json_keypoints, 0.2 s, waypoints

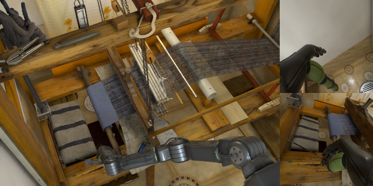R 476 -601 734, 32 -13 -94, -37 -93 0, 9, tips 15 35 125, 22 59 126, 4 57 124, -9 32 89, -28 70 109. L 296 -6 1556, 0 0 -100, -100 0 0, 96, tips 15 12 123, 21 -106 124, 4 -106 125, -13 -107 122, -28 -104 102. Camera 523 16 2174, -22 -52 -83, -92 40 0
{"right": {"points": [438.3, -586.0, 846.8, 481.6, -588.2, 733.9, 470.8, -614.8, 734.0], "thumb": [15.5, 34.5, 125.1], "index": [22.1, 59.3, 125.8], "middle": [3.9, 57.2, 124.0], "ring": [-9.3, 31.5, 89.5], "little": [-27.6, 69.8, 109.4]}, "left": {"points": [296.0, -6.3, 1675.6, 238.0, -6.1, 1555.6, 354.0, -6.2, 1555.6], "thumb": [15.0, 11.9, 123.1], "index": [21.1, -105.6, 124.2], "middle": [4.0, -106.2, 125.3], "ring": [-12.6, -106.9, 121.5], "little": [-28.2, -104.3, 102.2]}}

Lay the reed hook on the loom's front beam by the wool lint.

{"right": {"points": [438.6, -585.5, 845.0, 480.2, -591.8, 732.2, 472.8, -610.3, 732.2], "thumb": [16.4, 40.2, 123.8], "index": [21.7, 56.2, 125.1], "middle": [4.3, 55.2, 123.1], "ring": [-9.3, 31.6, 90.0], "little": [-27.5, 69.4, 109.4]}, "left": {"points": [296.0, -6.2, 1673.9, 238.1, -6.1, 1553.8, 354.1, -6.2, 1554.0]}}
